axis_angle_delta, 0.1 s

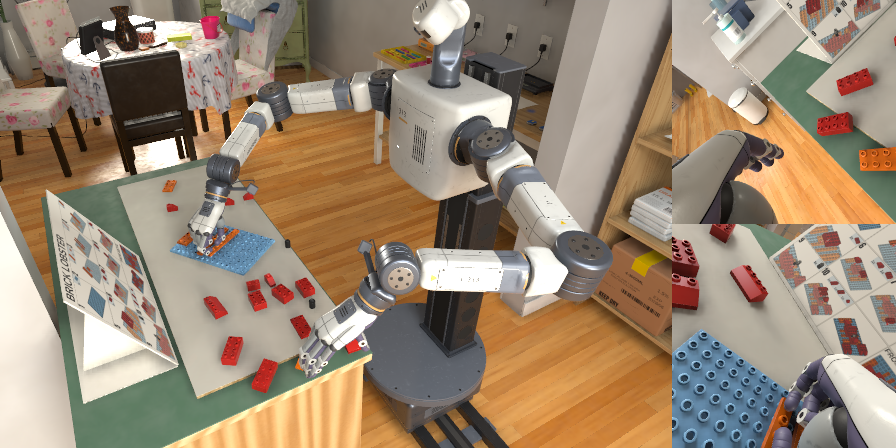R 642 -159 23, 3 1 -100, 80 60 3, 8, tips 17 31 103, 18 64 105, 7 43 74, -10 40 66, -21 39 60. L 561 395 131, 0 0 -100, -98 17 0, 96, tips 15 12 123, 21 -106 124, 4 -106 125, -13 -107 122, -28 -104 102. Base. Camera 856 959 888, -38 -72 -58, -88 47 -1

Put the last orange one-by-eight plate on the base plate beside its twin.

right position: -0.2 -0.2 -3.4; rotation: -0.52 0.82 0.24 2.1; gripper: 0.9; thumb: 0.1 -0.1 0.4; index: -0.1 0.1 0.4; middle: 0.0 0.0 0.0; ring: 0.0 0.0 0.0; little: 0.0 0.0 0.0
left position: 0.4 0.0 -0.3; rotation: 0.05 1.00 -0.01 0.3
base: 0.0 0.0 0.0
